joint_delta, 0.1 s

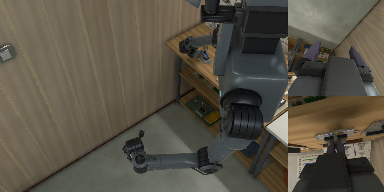R joints -6 41 6 41 -16 -69 -44, 122 -764 44, -54 -47 -70, 67 -75 -1, 11. L joints 6 -8 7 85 -69 -81 128, 446 101 136, 10 -28 -95, 90 -39 21, 94. Torso joints 619. Base. Camera 236 834 1496, 12 -63 -76, -99 -12 -6

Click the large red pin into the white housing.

R506494499486498517495489 L501497507502493495500500 T499 B500500500
